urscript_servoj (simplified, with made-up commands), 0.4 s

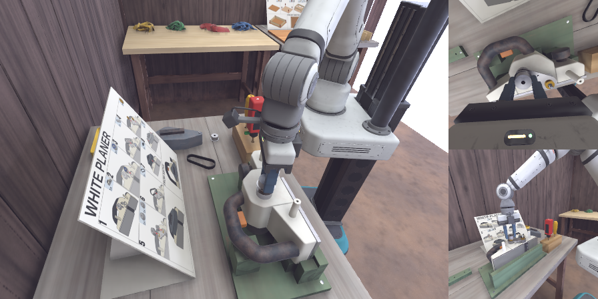R joints -60 33 93 0 55 -121, 346 494 167, 0 0 -100, 2 -100 0, 33. Torso joints 519. Base. Camera 444 856 537, 0 -78 -63, -100 -3 4
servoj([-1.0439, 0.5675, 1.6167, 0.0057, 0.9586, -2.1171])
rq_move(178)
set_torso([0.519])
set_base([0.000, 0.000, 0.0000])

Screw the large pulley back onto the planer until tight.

servoj([-1.0424, 0.5639, 1.6237, 0.0058, 0.9521, -1.5357])
rq_move(199)
